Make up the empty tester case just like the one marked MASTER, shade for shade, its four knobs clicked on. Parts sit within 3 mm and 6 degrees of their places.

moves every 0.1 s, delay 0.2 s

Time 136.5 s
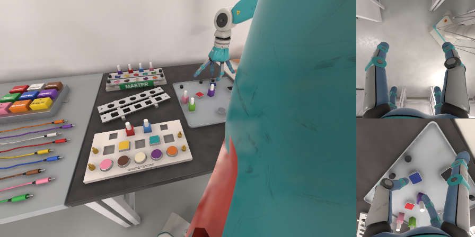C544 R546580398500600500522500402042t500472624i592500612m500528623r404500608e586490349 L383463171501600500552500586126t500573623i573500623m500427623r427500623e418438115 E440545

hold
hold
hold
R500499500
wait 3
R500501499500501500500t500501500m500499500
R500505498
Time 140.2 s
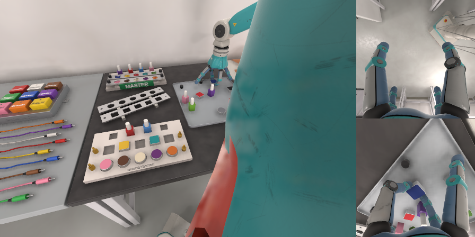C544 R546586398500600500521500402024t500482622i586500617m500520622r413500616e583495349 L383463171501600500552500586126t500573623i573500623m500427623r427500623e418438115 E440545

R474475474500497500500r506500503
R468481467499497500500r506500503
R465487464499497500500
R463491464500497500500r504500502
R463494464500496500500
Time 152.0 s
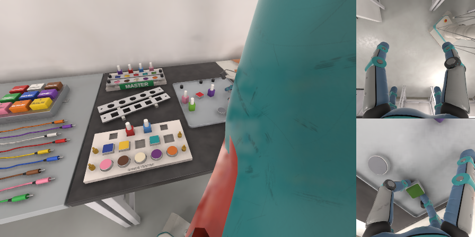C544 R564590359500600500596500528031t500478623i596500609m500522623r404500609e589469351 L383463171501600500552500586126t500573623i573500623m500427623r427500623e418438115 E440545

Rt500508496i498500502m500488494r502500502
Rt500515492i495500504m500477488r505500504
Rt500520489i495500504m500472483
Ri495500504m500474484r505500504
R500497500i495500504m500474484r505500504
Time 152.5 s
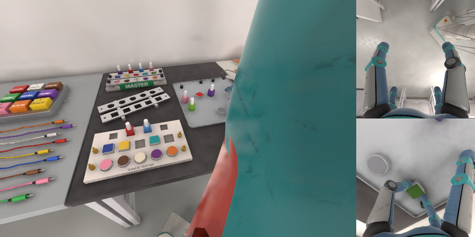C544 R564591359500600500596500528026t500481623i595500610m500520622r405500610e589469351 L383463171501600500552500586126t500573623i573500623m500427623r427500623e418438115 E440545

R500494500i495500504r505500504
R499490499i494500504r506500504
R498486498500501500500i495500503r506500504
R493486495500505500500
R485489491500509500500i496500503r505500503
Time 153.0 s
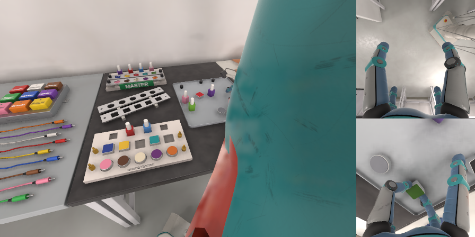C544 R564589359500600500596500528024t500481622i587500616m500519622r413500616e588467351 L383463171501600500552500586126t500573623i573500623m500427623r427500623e418438115 E440545

R478492486500512500500i495500503
R473493483500515500500i497500502
R471493482500517500500i500500499m500474485r502500501
R470493482500518500500i501500499r502500501
R470494481500518500500i499500500
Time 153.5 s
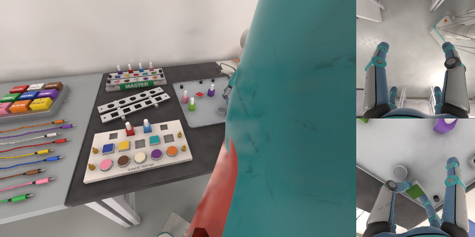C544 R555584353500600500600500510024t500481622i580500620m500519622r419500620e588465351 L383463171501600500552500586126t500573623i573500623m500427623r427500623e418438115 E440545

R471494481500517500500i496500502r502500501e497517502
R471494481500517500500e495520502
R470495481500518500500e494523502
R470495482500518501500e495526500
R471495482500517501500e493529499
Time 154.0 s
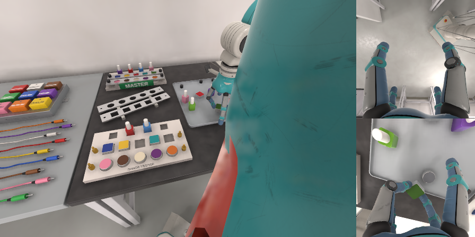C545 R536582342500600500598500479024t500481622i578500621m500519622r422500621e585475351 L386464165501600500549500587126t500573623i573500623m500427623r427500623e423440110 E440545

R471495482500517500500
R470496481499518500500
R470496482500517500500
R471496482500517500500
R470496481500518500500
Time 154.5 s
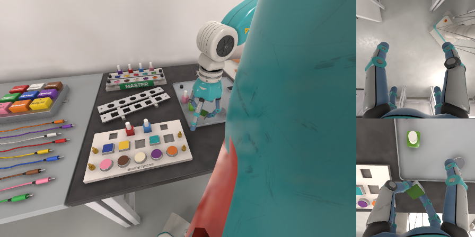C544 R521579334500600500584500445024t500481622i577500621m500519622r422500621e582490352 L383463171501600500552500586126t500573623i573500623m500427623r427500623e418438115 E440545

R470497481500518500500
R470499482500517500500
R470501482500517500500
R474505484500515500500
R480511488500512500500
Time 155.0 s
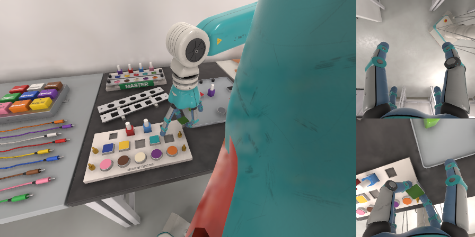C544 R504578324500600500561500421024t500481622i577500621m500519622r422500621e570508348 L383463171501600500552500586126t500573623i573500623m500427623r427500623e418438115 E440545

R488513492500508501500
R495511496
R500507499
R501502500500500500500
R501500500
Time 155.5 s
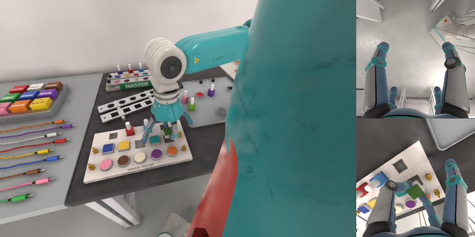C544 R494583318500600500545500411024t500481622i577500621m500519622r422500621e562519343 L383463171501600500552500586126t500573623i573500623m500427623r427500623e418438115 E440545

hold
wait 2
Ri509500495r492500495
Ri511500493r490500494
Ri511500493r490500494
Ri509500493r491500494
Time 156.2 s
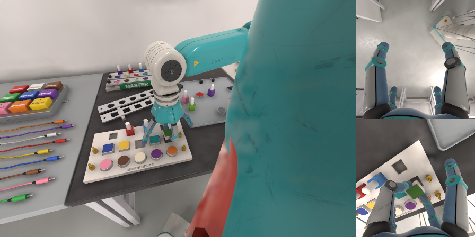C544 R494584318500600500545500411024t500481622i577500621m500519622r422500621e562520343 L383463171501600500552500586126t500573623i573500623m500427623r427500623e418438115 E440545

Ri510500493r493500495
Ri509500492
Ri507500494r496500496
Ri504500496r496500496
hold
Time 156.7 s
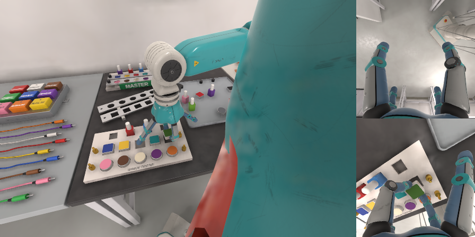C544 R494584318500600500545500411024t500481622i596500609m500519622r407500612e562520343 L383463171501600500552500586126t500573623i573500623m500427623r427500623e418438115 E440545

hold
R500501501500505499500
R500504501499509499500
R500509500499507499500
R500512500500503500500
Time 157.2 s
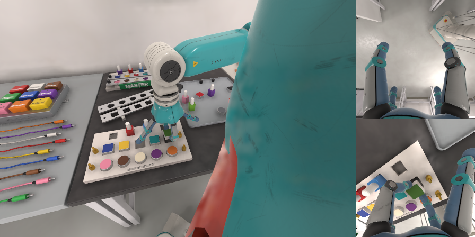C544 R494585319501600500541499409024t500481622i598500607m500519622r407500611e562520343 L383463171501600500552500586126t500573623i573500623m500427623r427500623e418438115 E440545

R500509500
R500504500
hold
hold
Rt500514493i503500497m500480490r497500497
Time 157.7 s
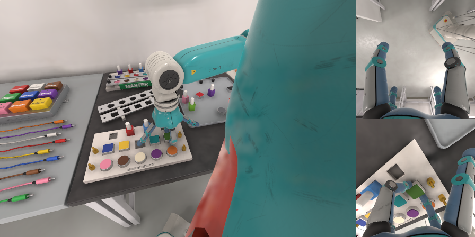C544 R494589319501600499537499407024t500482622i598500607m500519622r407500611e561522341 L383463171501600500552500586126t500573623i573500623m500427623r427500623e418438115 E440545

Rt500505498i501500499m500493497r499500499
Rt500499500i500500501m500501500r499500500
Rt500498500m500502500
Rt500497500m500502500r499500499
hold
hold
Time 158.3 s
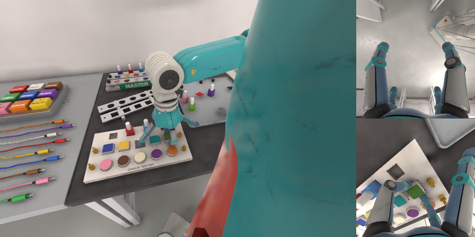C544 R494589319501600499537499407028t500480622i598500607m500521622r408500612e562522341 L383463171501600500552500586126t500573623i573500623m500427623r427500623e418438115 E440545

Rt500498500m500502500
R501499500
hold
R500498500m500501501
R500496500t500499501
R500492500
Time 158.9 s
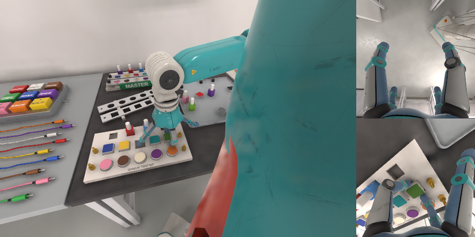C544 R494589319501600499537499407032t500478622i597500608m500523622r407500611e562522341 L383463171501600500552500586126t500573623i573500623m500427623r427500623e418438115 E440545

R501486501t500499501i500500499r498500498
R502482503500502500500i499500500m500501500r497500498
R506480510500505500500t500499500
R511480517500509500500t500499500i502500498r498500498
R515483525500513500500
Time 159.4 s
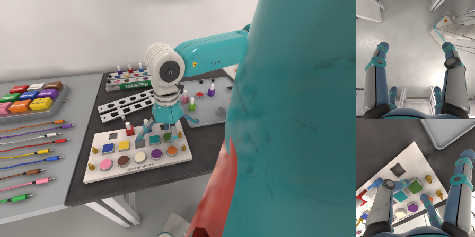C544 R494584319501600499536499407034t500476623i595500610m500524623r406500610e562520342 L383463171501600500552500586126t500573623i573500623m500427623r427500623e418438115 E440545

R517487530500516500500i503500497
R518491533500518500500i503500497
R518494533500518500500i503500497e521480505
R518496533500517500500
R518496533500517500500
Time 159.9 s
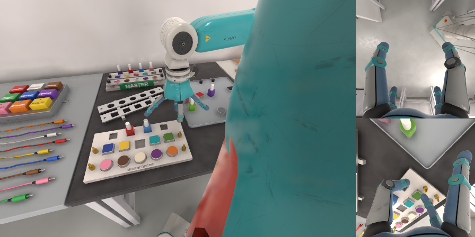C544 R502576333501600499510499401036t500475623i594500611m500524623r404500609e573511346 L383463171501600500552500586126t500573623i573500623m500427623r427500623e418438115 E440545

R518496533500517500500
R517497533501517500500
R517498533501517500500
R518499533500517500500
R518500533500517501500
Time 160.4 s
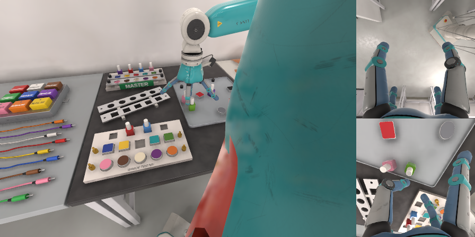C544 R513575352500600499478499403036t500475623i594500611m500524623r404500608e582502347 L383463171501600500552500586126t500573623i573500623m500427623r427500623e418438115 E440545

R518501533501517501500
R518502533500518500500
R517505532500517500500
R513512525500513500500
R509517517500509500500
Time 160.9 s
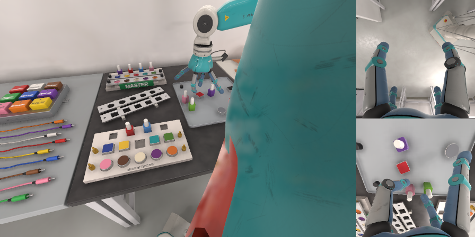C544 R523576370500600500447500415036t500475623i594500611m500524623r404500608e587498346 L383463171501600500552500586126t500573623i573500623m500427623r427500623e418438115 E440545

R505514509501505500500
R502509503
hold
R500500500
R500499500
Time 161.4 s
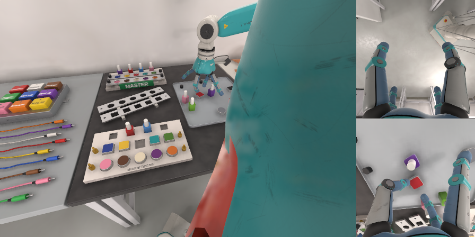C544 R528583378500600500435500424036t500475623i594500611m500524623r404500608e585502345 L383463171501600500552500586126t500573623i573500623m500427623r427500623e418438115 E440545

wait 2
R500502499500501500500t500498500m500502500
R500505498500502500500
R500509499
R500511500
R500511500
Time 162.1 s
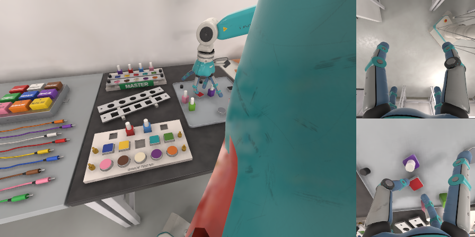C544 R527585378500600500434500425038t500474623i594500611m500526623r404500608e585503344 L383463171501600500552500586126t500573623i573500623m500427623r427500623e418438115 E440545

R500510500
R500507500
R500503500
hold
hold
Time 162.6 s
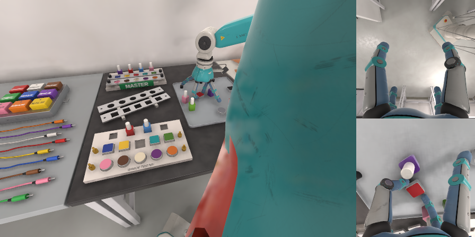C544 R527591378500600500434500425039t500474623i594500611m500526623r404500608e583506343 L383463171501600500552500586126t500573623i573500623m500427623r427500623e418438115 E440545

hold
Rt500505500i503500498m500496500
hold
Rm500496500
Rt500505500m500495500
hold
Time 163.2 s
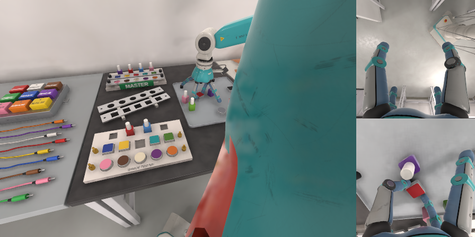C544 R527591378500600500434500425032t500478623i595500609m500523623r404500608e583507343 L383463171501600500552500586126t500573623i573500623m500427623r427500623e418438115 E440545

Rt500505500m500495500
Rt500506497i499500501m500490496r501500501
Rt500513493i495500504m500479489r503500503
Rt500519489m500471482r505500504
Ri495500504m500473483r505500504
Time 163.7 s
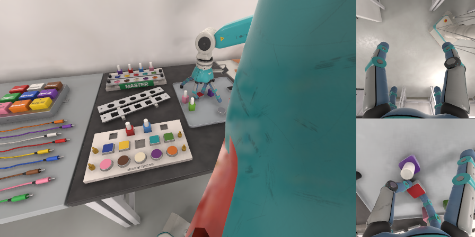C544 R527591378500600500434500425026t500481623i596500609m500521623r404500609e583506343 L383463171501600500552500586126t500573623i573500623m500427623r427500623e418438115 E440545

R500498499t500519489i495500504m500472483r505500504
R500495499i495500504m500473484r505500504
R501489500i494500504r506500504
R501483500i494500504r506500504
R498477497500499500500i494500504r506500504
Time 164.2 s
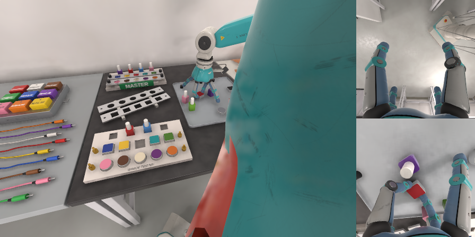C544 R527590378500600500433500425024t500482622i588500615m500519622r411500615e583506343 L383463171501600500552500586126t500573623i573500623m500427623r427500623e418438115 E440545

R495471493499497500500i494500503r506500503
R489469485500493500500r506500503
R481473474500487500500
R475480468500484500500i496500502r505500502
R472487466500483500500
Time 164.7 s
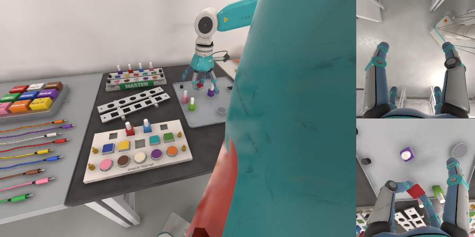C544 R523576373500600500440500420024t500482622i579500620m500519622r420500620e586499345 L383463171501600500552500586126t500573623i573500623m500427623r427500623e418438115 E440545

R471492465500482500500
R471494465499482500500
R472496465499483500500
R472498465500483500500
R472499466500482500500
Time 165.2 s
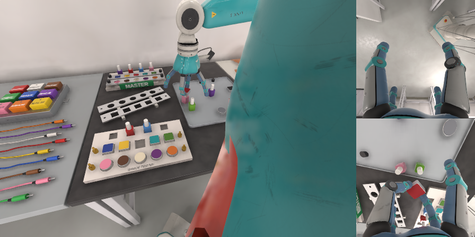C544 R507571355500600500469500405024t500482622i576500622m500519622r424500621e579501348 L383463171501600500552500586126t500573623i573500623m500427623r427500623e418438115 E440545

R472499466500482500500
R472500465500483500500
R471501465500483500500
R471502465500482500500
R471503465500483500500
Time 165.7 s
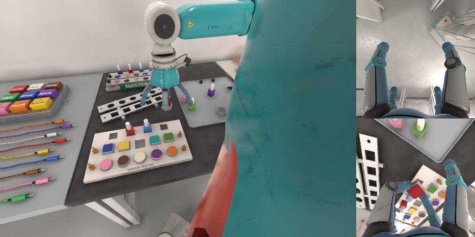C544 R491571336500600500502500400024t500482622i576500622m500519622r424500621e564511349 L383463171501600500552500586126t500573623i573500623m500427623r427500623e418438115 E440545

R472507466500483500500
R472511466500483500500
R477516472500486500500
R485522481500491501500
R493521490500495501500
